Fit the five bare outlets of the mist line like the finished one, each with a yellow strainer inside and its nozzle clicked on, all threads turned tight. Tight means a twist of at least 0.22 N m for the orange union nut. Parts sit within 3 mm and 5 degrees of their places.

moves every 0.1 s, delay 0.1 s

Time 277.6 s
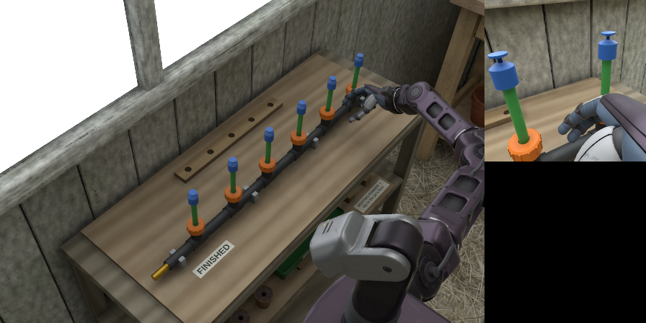C547 R571741518430571495493500600050t512508604i520570605m505570605r492534555l482533550e616696434

R492503503
hold
hold
hold
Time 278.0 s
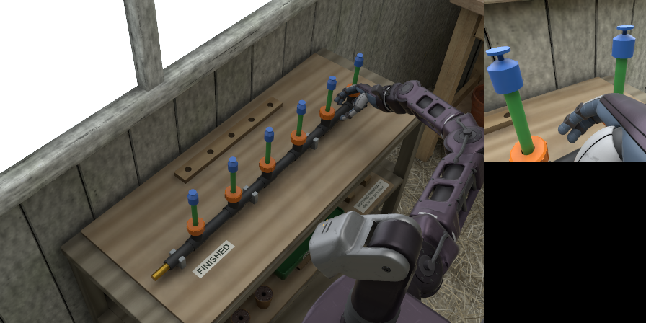C547 R569742520430571495493500600050t512508604i520570605m505570605r492534555l482533550e614694436

hold
hold
R500498497
R500497497
hold
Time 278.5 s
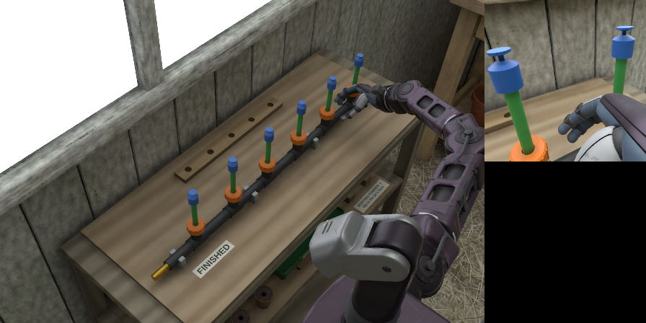C547 R569742520429571495493500600050t512508604i520570605m505570605r492534555l482533550e614695435

hold
hold
R490502498t500505500i500495500m500495500
R482505498500499500500
R477505498t500505500i500495500m500495500e492499507
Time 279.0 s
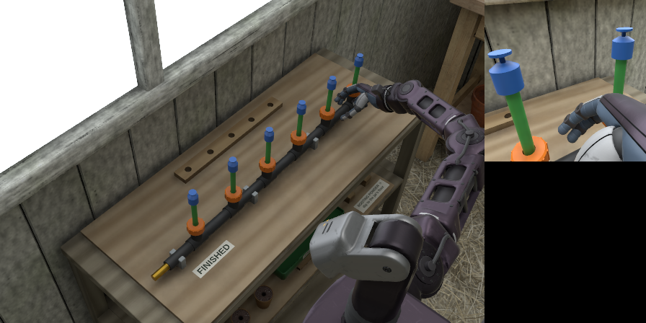C547 R567743520429571495493500600046t512510604i520568605m505568605r492534555l482533550e613694436

R480504498t500504500i500495500m500495500e493501505
R487502498t500504500i500495500m500495500e497501503
Rt500504500i500495500m500495500e498499502
Rt500501500i500499500m501500500
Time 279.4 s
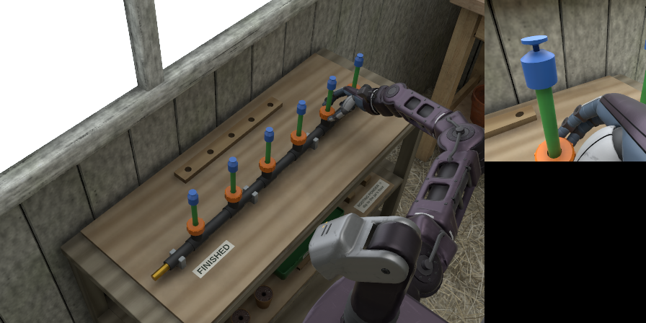C547 R560744520429571495493500600036t512514605i520563605m505563605r492534555l482533550e611694437

Rt501510498i500495499m500496499
Rt502521495i499490498m500490497r500500498l500500498
R499499498500501500500t503529491i498485496m499485495l501500498
R500499497500507499500r500500497
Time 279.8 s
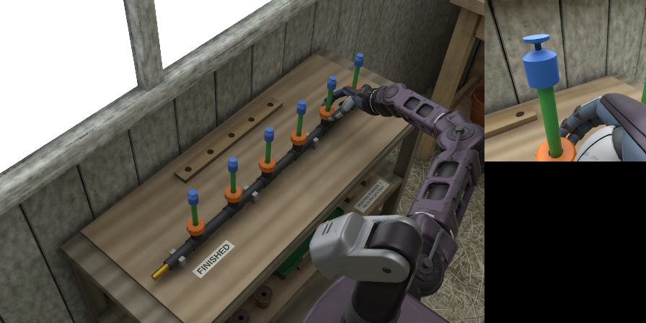C547 R561745520429571495493500600032t513517604i520561605m505561605r492534554l482533548e611694437

R499499496500512499500t503529491i498484496m499485495l501501498
R499499496500515500500i499484496r500500498
R499500497500514500500r500500498l500500498
R499500497500514500500r500500498l500500498
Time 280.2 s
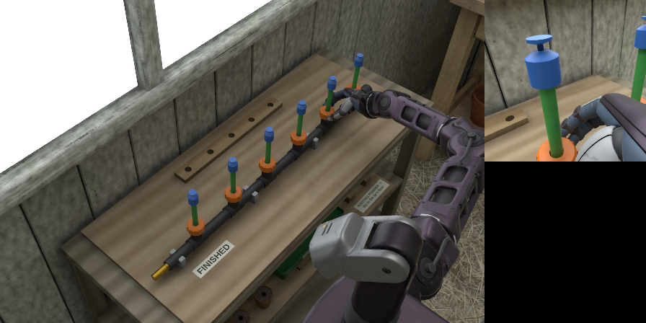C547 R560744519430571507510500600031t510518604i521561605m505562605r492534551l482534546e616696434

R499500497500513500500e507504495
R499500497501515500500t508527491i497483495m500484494r500500498l500500498
R499500498501515500500
R499500498501511500500
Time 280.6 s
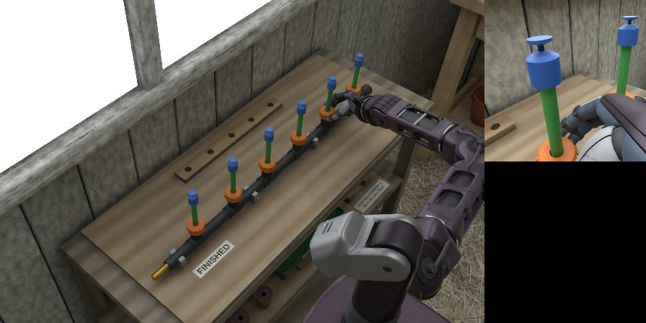C547 R560744519432571519527500596030t508519603i521562606m506562606r492534549l482534544e618698432

Rt511526492i497482495m499482493r500501499l500501499
R500500500
hold
Rt513526492r499501499
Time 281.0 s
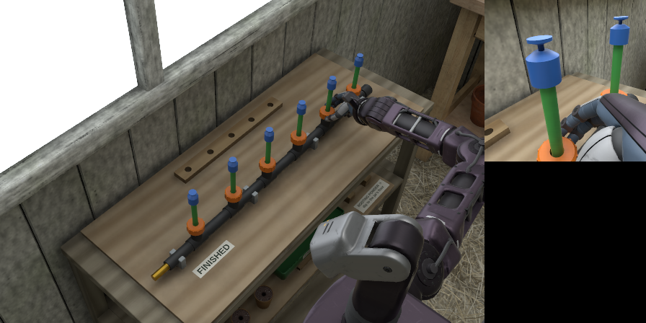C547 R560744519433571522531500595030t508519603i521562606m506563606r492534548l482535543e619698432

R499500499500505500500
R499500499500510500500
R499499499501512500500t513526491i496481494r500501499
hold
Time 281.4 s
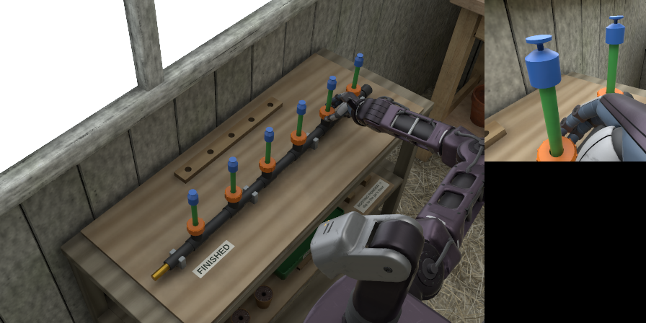C547 R560744519435571527538500592031t508519603i521562606m506563606r491535547l482535543e618698432

Rt515527491
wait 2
Rt508514497i498490498m499491497
Rt499500500i501500500m500501500
Rt499498500i500502500m500503500
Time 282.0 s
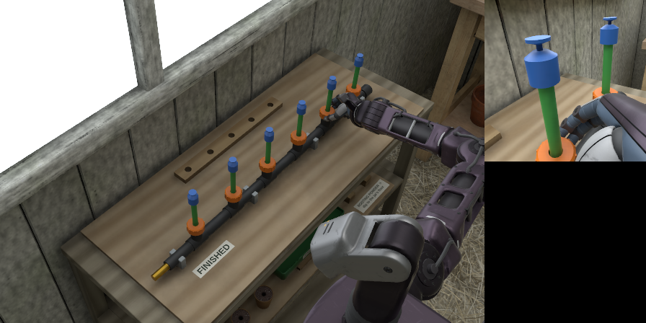C547 R560744519436571529540500592032t509518603i520562606m505562606r492536547l482535543e619698432

R499500499500502500500t500496500i500504500m500504500
Rt502490500i499509499m500509499r500500501l500500501
Rt504490500m500507499r500497503l500499503
Rt504494501i499504500m500504500r500498505
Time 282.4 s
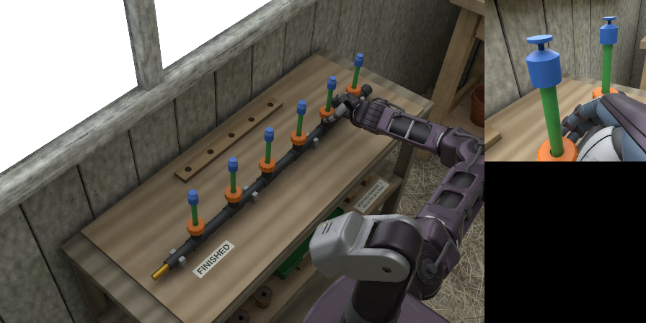C547 R560744519436571529541500591045t509511604i520569605m506569606r492536548l482535543e618698432

Rr500499503l501499504
Ri500499500m500499500r500500502l500500503
Rr500500502
R505497497
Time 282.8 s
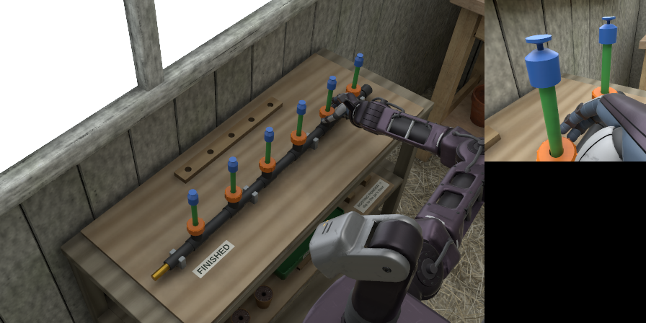C547 R560744519436571530542500591051t512507604i520571605m506571605r492534552l482534548e618698432

R515492492r500500502l500500501e515510487
R523489484500496500500r500500502e523512478
R526487476500490500500
R518484471500485500500r500500502
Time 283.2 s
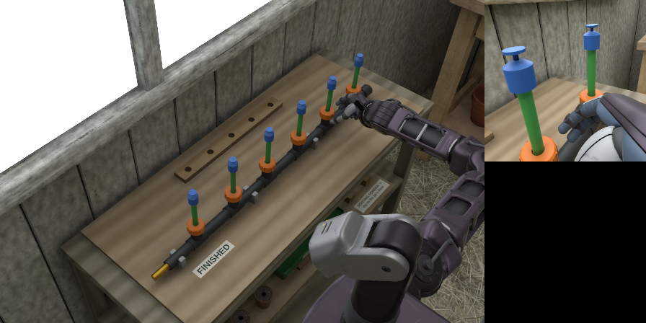C547 R568741514435571526537500593051t512507604i520571605m506571605r492533554l481534549e626703425

R503482468500482500500l501499501
R485486469500481500500
R471493475500481500500
R463501482500482500500
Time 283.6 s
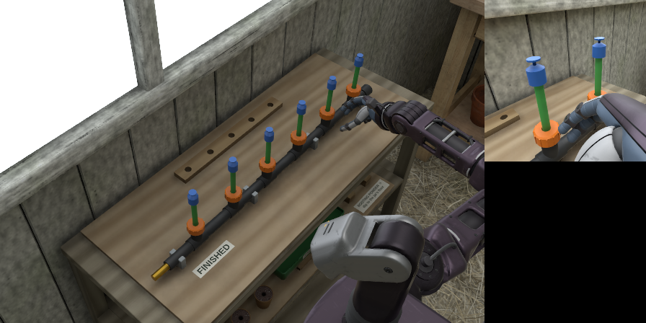C547 R565736502430571510514500599051t512507604i520571605m506571605r492533556l482533550e631704419

R460509488500482500500
R464515492500484500500
R471517495500488500500
R481513497500493500500
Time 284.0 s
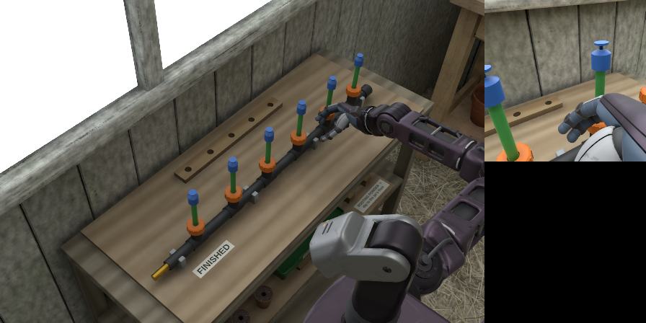C547 R551741498430571495492500600051t512507604i520571605m506571605r492533556l482533550e626701425

R491507498500497500500
hold
hold
R499499499
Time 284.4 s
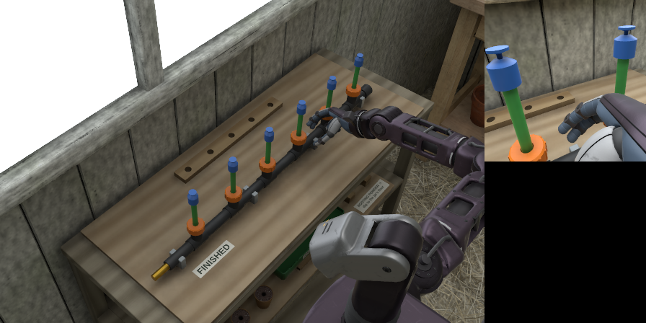C547 R549742498430571493490500599051t512507604i520571605m506571605r492533556l482533550e625700426

hold
hold
hold
R498500500
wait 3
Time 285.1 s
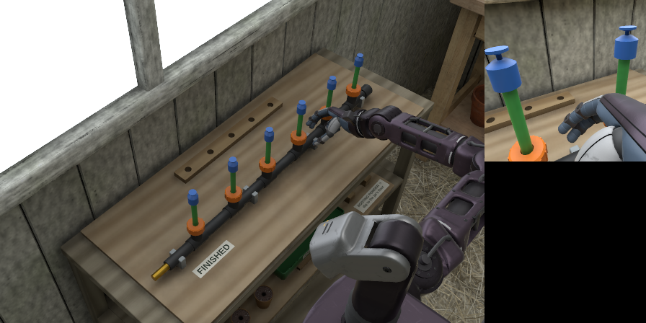C547 R549743498430571493490500599051t512507604i520571605m506571605r492533556l482533550e624700427

R490501498t501505500i500495500m500495500
R481503497
R476504496i500495500m500495500
R479504497t500504500i500495500m500495500
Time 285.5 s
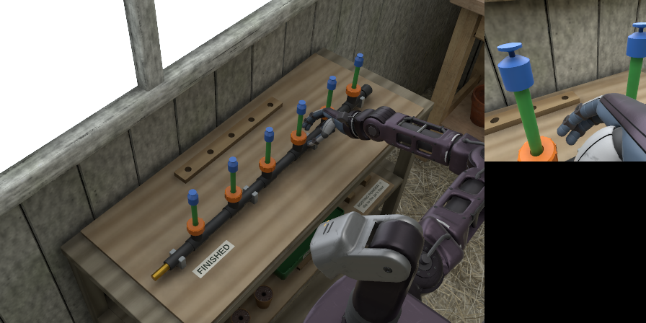C547 R544744497430571493490500599042t513512604i520566605m506566605r492533556l482533550e622698429

R487502498500499500500t500504500i500495500m500495500
Rt500504500i500495500m500495500
Rt500504500i500495500m500495500
Rt500505499i500498500m500497499
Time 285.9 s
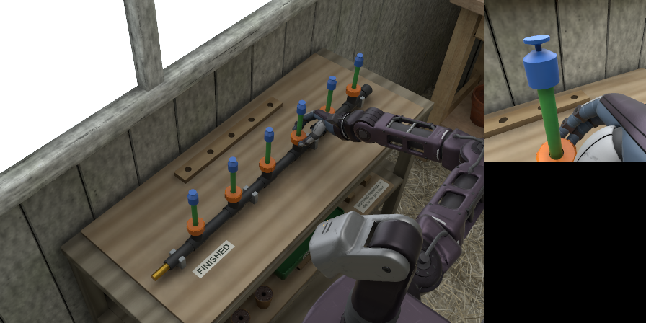C547 R541744497430571492489500599035t513514605i520562605m506562606r492533556l482533550e620698431

Rt501517496i499493498m499492497r500500498l500500498
R499500497500501500500t502527492i498488497m499487495
R500500497499507499500t503529491i498486497m499486495r500500497l501500498
R500500497499514499500t503529491i498485497m500484495l501500498
R500500496500519500500i498484496r500500498
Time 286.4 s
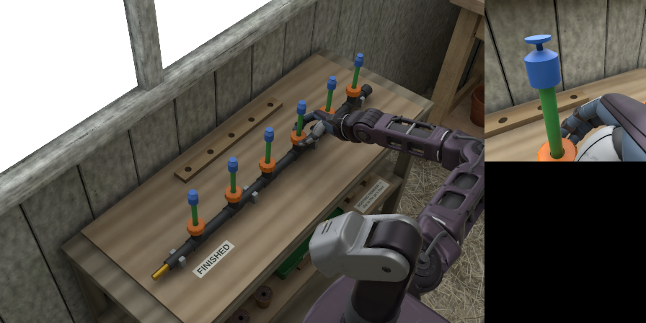C547 R540744497430571495494501600032t512517604i520561605m505562605r492533553l482533548e620698431

R500500496500520500500m499483494r500500498l500500498
R500500497500521500500r500500498l500500498
R499500497500520500500
R499500498501514500500t508527491r500500498l500500498
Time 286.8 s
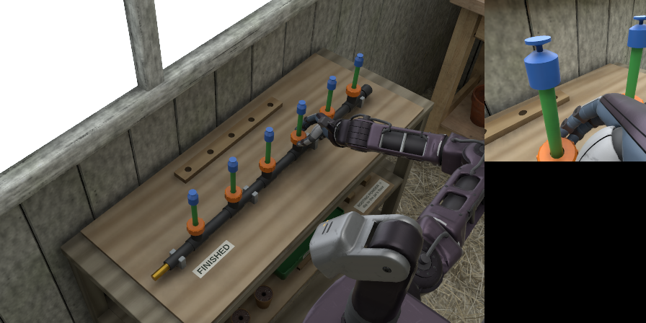C547 R541744497431571513520501598031t509518604i520562606m505561606r492533551l482533545e620698431

R499500499501507500500
R499501500
Rt511526492i498483495m500483493r500501498l500501499
hold
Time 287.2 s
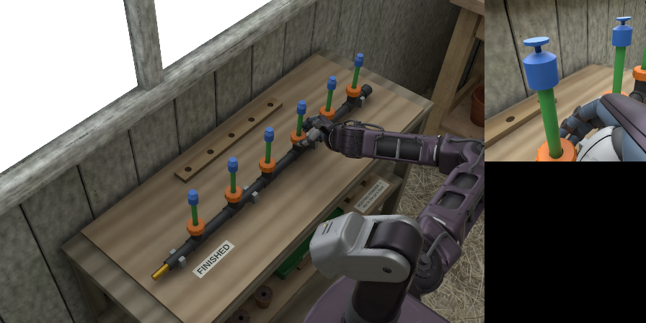C547 R541744497432571520528500596030t508519603i520562606m505561606r492533549l482533544e620698431

Rt506514497i499491498m500491497r500500499
Rt499500500i499500500m499500500r500499501l500499501
Rt499498500i499502500m499502500
Rt499496500i499504500m499504500
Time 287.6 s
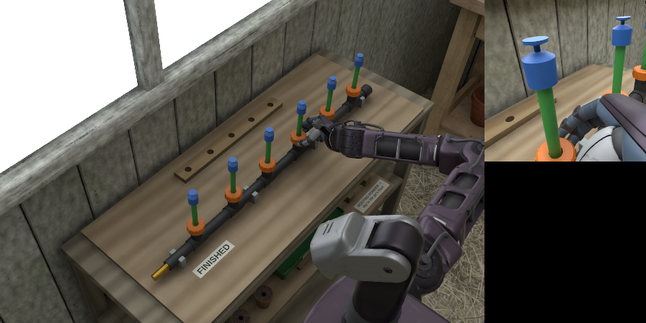C547 R541744497432571520528500596033t508517603i520562606m505562606r492533549l482533544e620698431

Rt501491500i500510499m500510499r500500501l500500501
Rt504490501i500508500m501508500r500500503l500500501
Rt504494501i500505500l500501503
Rm501501500r500501504l500500503
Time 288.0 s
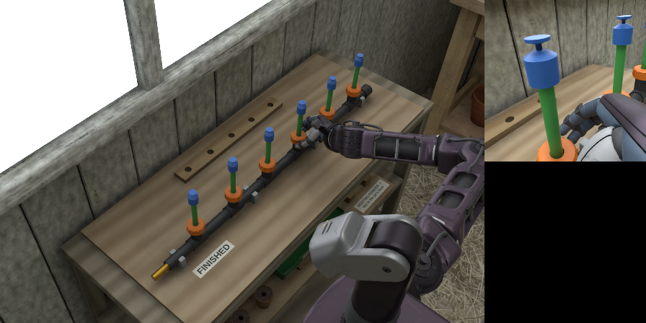C547 R540744497432571520529500596051t510508604i520571605m505571606r492533551l482533545e619698431

Rt502501500i500499500r500501503
Rr500501503l501499503
R506497497
R517492494
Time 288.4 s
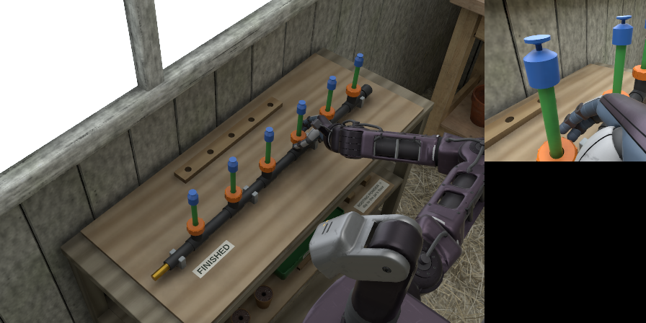C547 R541744497432571520529500596051t512508604i520571605m505571605r492534555l482533549e620698431

R531489495500496500500e526506476
R542490500499489500500e528504471
R548492507500485500500e523498475
R546493513501486500500e515495483
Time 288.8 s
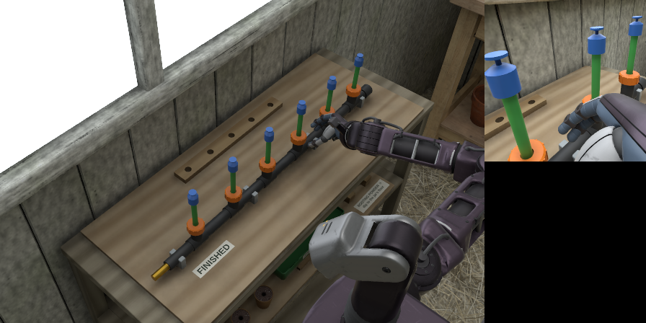C547 R554741496431571513520501598051t512508604i520571605m505571605r492534555l483532550e630700421

R543495518501489500500e507494492
R540499522501493500500e501502498
R539503524
R533507519
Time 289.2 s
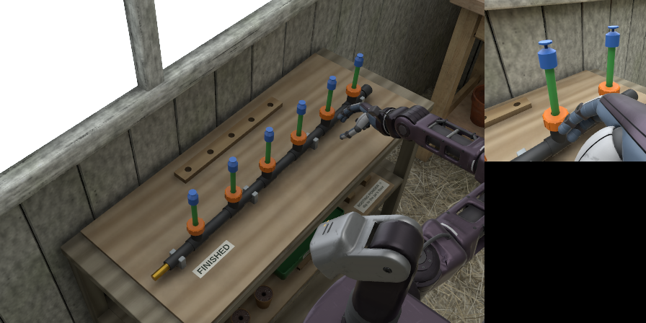C547 R571740503430571505508500600051t512508604i520571605m505571605r492534555l483532550e631699419

R524507512
R512504505
R504501501500500500500
hold
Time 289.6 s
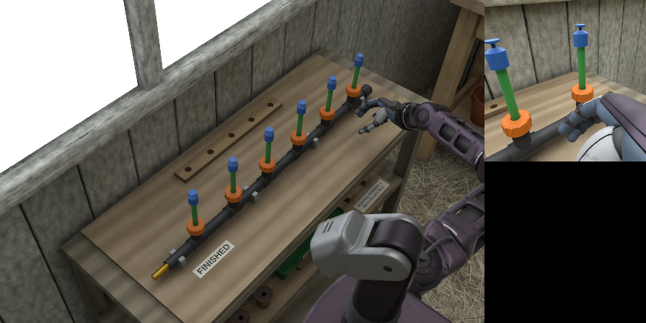C547 R580742508430571505507500600051t512508604i520571605m505571605r492534555l483532550e631701420

hold
hold
B500504500
B500513500
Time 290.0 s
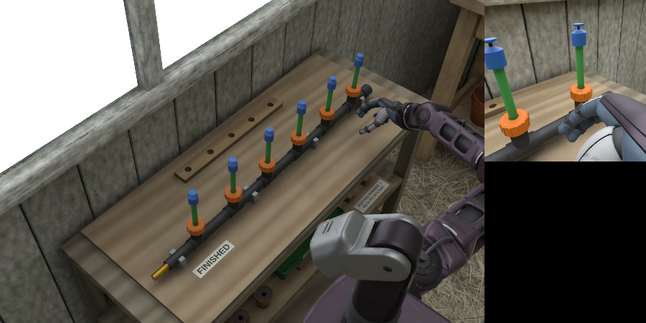C547 R580742508429571505507500600051t512508604i520571605m505571605r492534555l483532550e630701419

B499527500
B499540500
B499552501
B499559501
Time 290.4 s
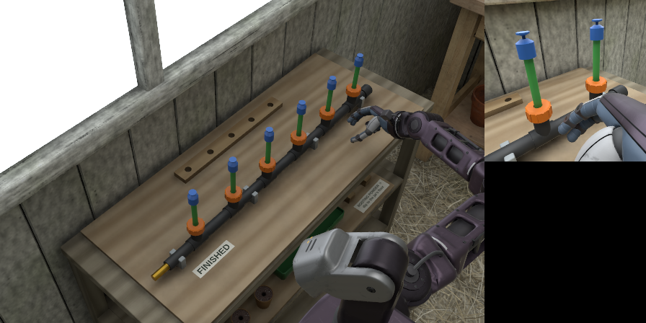C547 R570742496429571505507500600051t512508604i520571605m505571605r492534555l483532550e621701408

B499564501
B499564500
B499561500
B499557501
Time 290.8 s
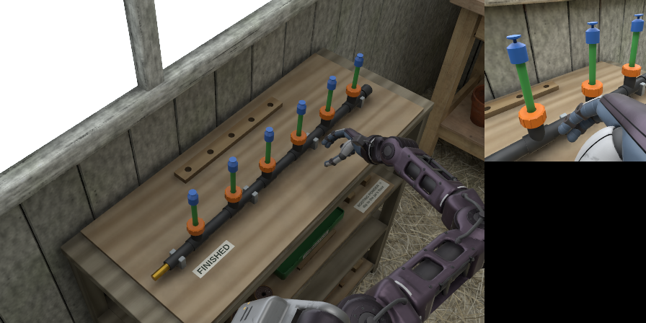C547 R552742476429571505507500600051t512508604i520571605m505571605r492534555l483532550e603701388

B499547501
B499537500
B499523500
hold
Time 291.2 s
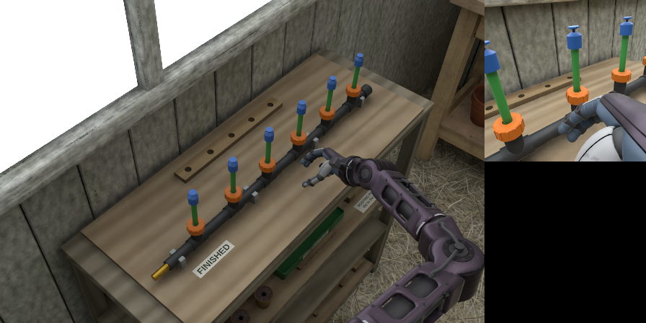C547 R541742463430571505507500600051t512508604i520571605m505571605r492534555l483532550e592701376

hold
hold
R499500500
hold
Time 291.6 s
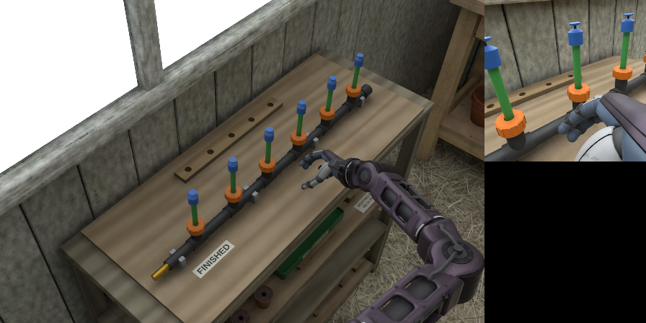C547 R541743464429571505507500600051t512508604i520571605m505571605r492534555l483532550e592701375

hold
hold
hold
hold
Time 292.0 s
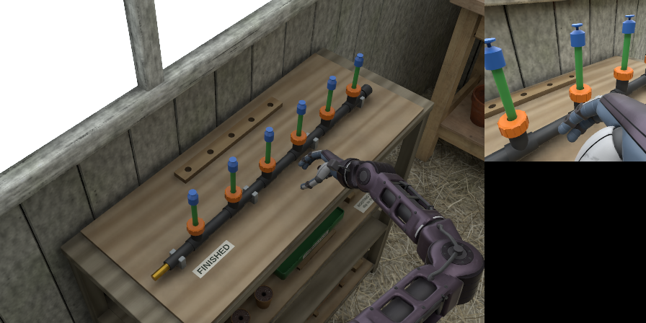C547 R541742464429571505507500600051t512508604i520571605m505571605r492534555l483532550e592701375

hold
R492496505
R485493512
R478494519
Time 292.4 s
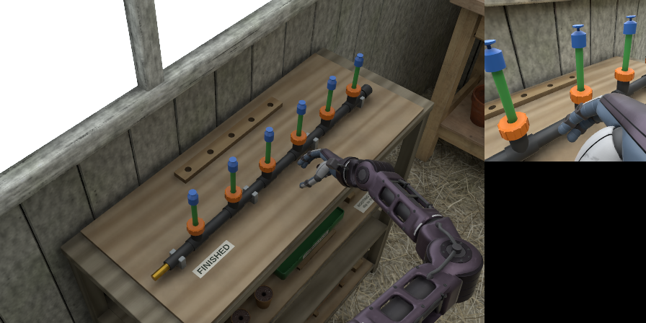C547 R539741466429571505507500600051t512508604i520571605m505571605r492534555l483532550e590700378

R476498521
R477502518
R482504512
R490503506
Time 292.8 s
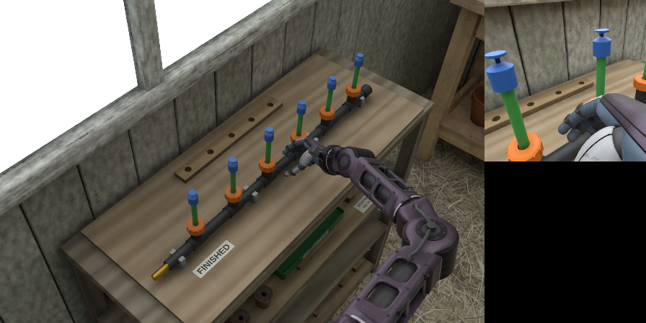C547 R530742473429571505507500600051t512508604i520571605m505571605r492534555l483532550e582697386

hold
hold
R499499498
hold
R493501499t500506500i500495500m500495500
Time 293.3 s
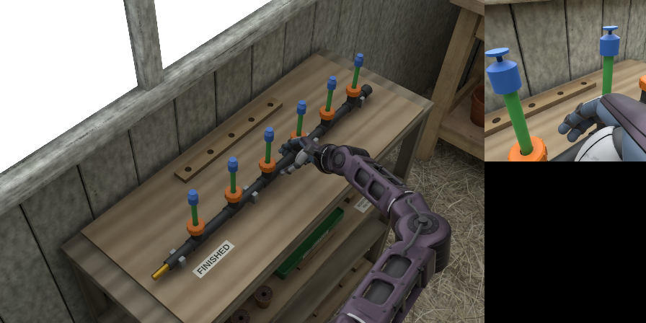C547 R529742474429571505507500600051t512508604i520571605m505571605r492534555l483532550e581697387

R485503499
R478504500m500495500
R477505500500501500500t500504500i500495500m500495500
R482503500t500504500i500495500m500495500
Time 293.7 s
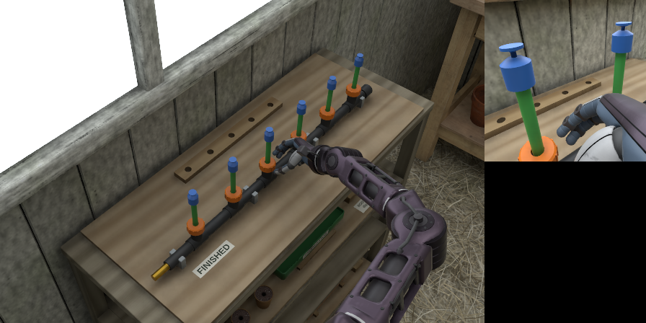C547 R524744474429571505507500600040t512513604i520566605m505566606r492534555l483532550e578696389

Ri500495500m500494500
R497499498t501499500i500494500m500494500
Rt501500500i500499500m500499500
Rt501512498i499495499m500495498r500500499l500501499
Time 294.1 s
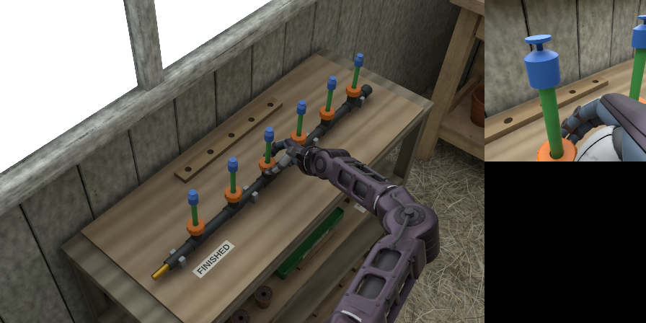C547 R521744475429571505508500600035t512514604i520561606m506562606r492534555l483532550e577696390

Rt502524494i499490497m499490496r500500497l500500498
R499499497500502500500t503531491i499485496m499486495
R499500497500507500500t503529491m499486495l500500498
R500499497500511500500t503529491i498484496m500484495r500500498l501500498
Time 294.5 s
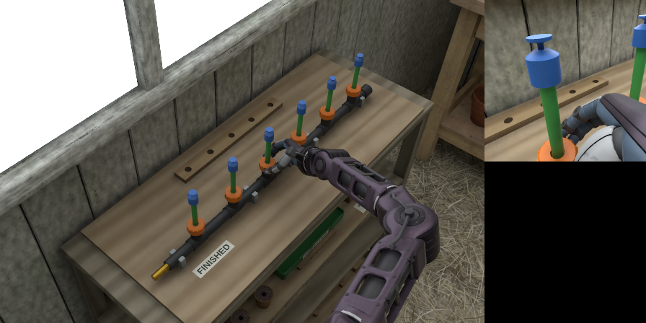C547 R521745474429571507509500600032t512517604i520561605m505561605r492534553l482532548e578696389

R499499497500512500500r499500498
R499500497500513500500m499483494r499500498l501500498
R499500497500515500500
R500500497500517500500m499482493r500500498l500500498
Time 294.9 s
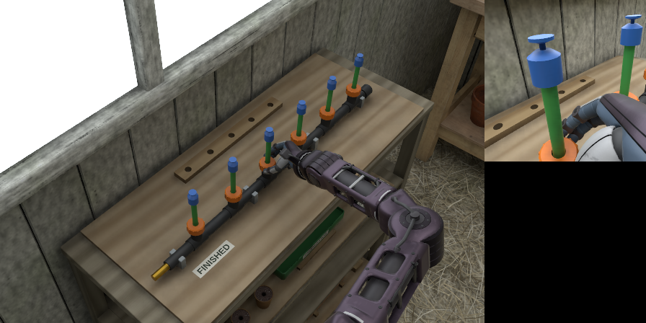C547 R520744474431571518525500597031t510518604i521561606m505562606r492534551l483533546e579696388

R500500497500518500500
R500499497500516500500
R501499498t508527492i497483495r500501498l500501499
hold
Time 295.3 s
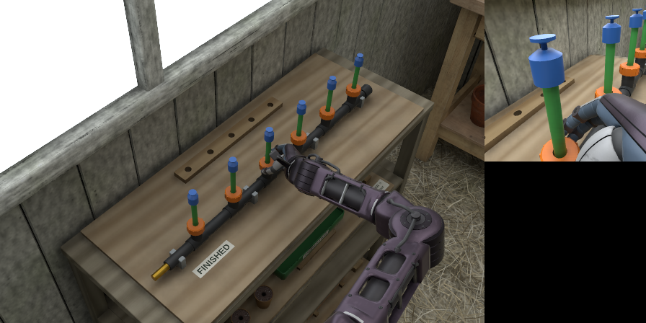C547 R520744474436571531544500590031t508518604i521561606m506563606r492534549l482533544e579696388

hold
R501500498500508500500t510527491r500501499l500501499
R501500497500514500500
R501499497501517499500
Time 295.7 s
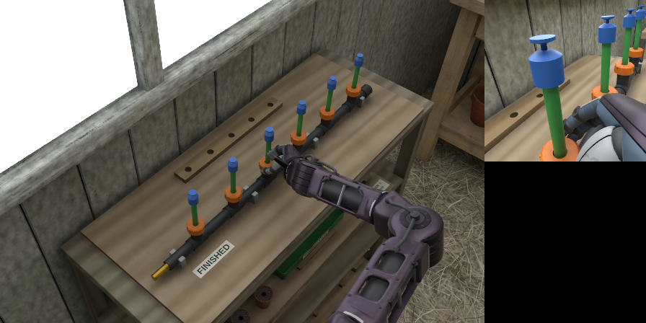C547 R520744474438571534549501587031t509518604i521561606m506563606r492535547l482534543e578696389

R501499496501517499500
R501499497501512500500t511527491m498481492r500501500l500501500
hold
R500499499500502500500
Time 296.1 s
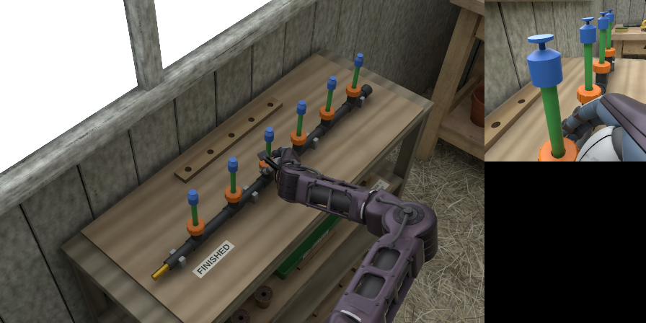C547 R520744474445570545563500578031t509518604i520561606m506562606r492535547l482535543e576696390

Rt511528491m499483493
hold
Rt506515497i499491498m500491497
Rt499500500i500500501m500500501
Rt500498500i500502500m500502500
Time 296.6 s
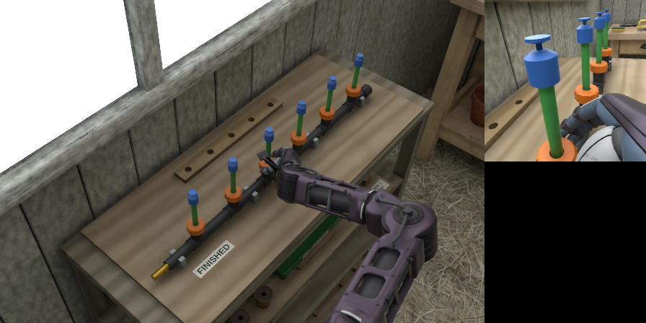C547 R521744474445570545563500577033t509516604i521561606m506562606r492536547l482535543e576695390

Rt500496500i500504500m500504500
Rt502491500i499510499m500510499r500500501l500500501
Rt503491500r500499504l500498504
Rt503495500i499505499m500505499r500499503l500499503
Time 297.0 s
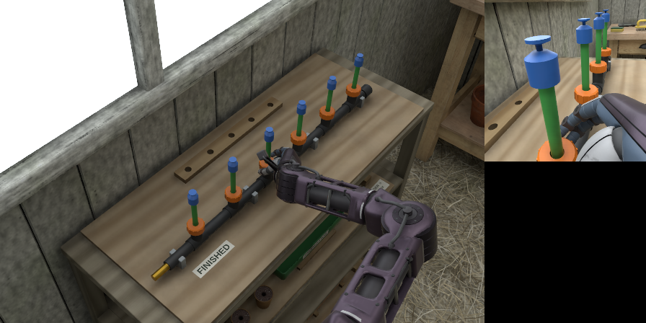C547 R521744474445570545564500577049t510509604i520570606m506571605r492536549l482535544e576695391

Rr500499505l501498504
Rm500499500l500500503
Rr499500503l500500501
R504497495r500500502l500500501
